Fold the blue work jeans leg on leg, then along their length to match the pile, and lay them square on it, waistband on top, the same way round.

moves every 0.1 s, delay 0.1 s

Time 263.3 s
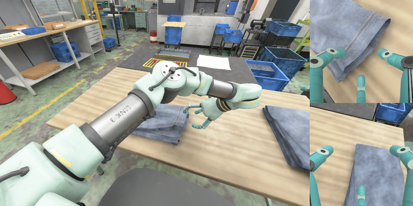C541 R652568331518566573585527454119t500433647i559534646m441534647e642559225 L545608347453581535570511570070t500543647i537478647m463478647e505543318 E518541

hold
hold
hold
R498498499t500505500i495497500m504498500 L496492499499499497500
R496498499 L494485499499497494500t500501500i501500500m499500500e486497509
R494498499499500500500m504498500 L491479500499496491500e478491513
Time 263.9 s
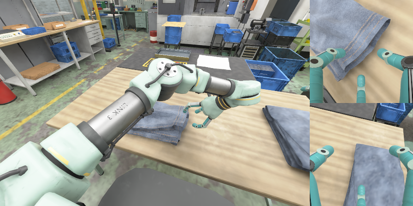C541 R652569331518566573585527454112t500436647i555532646m444532647e642559225 L545606347455583533570509571070t500543647i537478647m463478647e502541320 E518541

R491499500498500500500t500503500i496497501m504498501 L489477500499495490500i501499500e476491514
R488499500498500500500t500512500i485491501m516491501 L487476501498495489500t500501500i501499500
R486500500497500500500t500498500i498499500m502499500 L487476501498495489500t500502500i502499500m498499500
R483500500496500501500t500507500i490494500m511493500 L486478501498496489500
R481500500496500501500t500494499i508505499m493504499 L486480501498496490500i502499500m498499500
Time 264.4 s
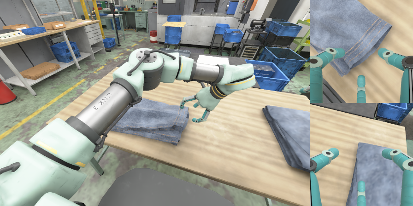C541 R648569331518569570585526453096t500441647i547527647m453527647e642559226 L541597347466590529566500576074t500545647i539478647m461478647e490537327 E518541

R478501500495501501500 L485484502498495491500t500501500
R476501500495501501500m492505499 L484487503498493491500t500502500m498499500
R472502500494501501500 L483490503498492492500i501499500
R470502500493500501500 L482491504498491493500i502499500
R468503501492500501500 L479492505498491493500t500501500
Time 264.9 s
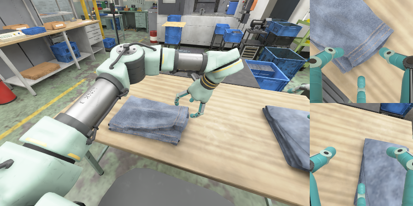C541 R638571331517575564584523451108t500438646i553531646m447531647e641557231 L535592349475594524558495581078t500547647i541477647m459476647e479536331 E518541

R466504501492501501500 L477492505498490493500t500502500i502499500m498499500
R465504501492501502500 L475492506498490493500
R465504501492501502500 L473492506498490494500
R466505501492500502500 L472493507498491494500t500501500i501499500
R466505502492500501500 L471494507498491494500t500502500i502499500m499499500
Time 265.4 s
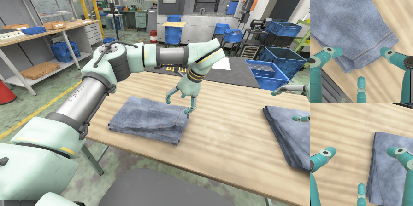C541 R626573332516581556583520448108t500438646i554531646m447531647e639555238 L527590351481596518546492588081t500549647i542476647m458476647e469537334 E518541

R466506502492501501500 L470494508498491493500
R466506502492501501500 L469494508498490493500t500502500i502499500m498499500
R466506502492501502500 L469495508497490493500
R467506502492500502500 L469496508497490493500m498499500
R467506503492500502500 L469496508498491494500t500501500i501499500e468512502
